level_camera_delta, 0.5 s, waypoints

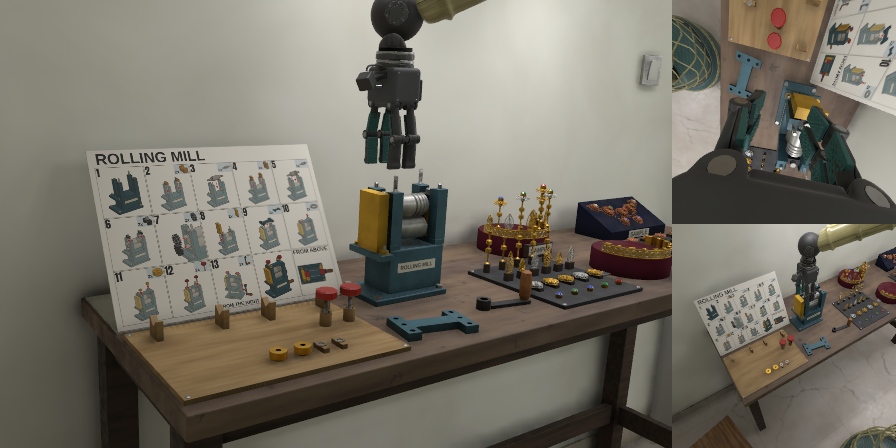R 96 139 1171, 0 100 1, -50 -1 87, 56. Base. Camera 400, 1 22 98, 100 -4 0

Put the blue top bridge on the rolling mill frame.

R564553416499512500500 B500500500
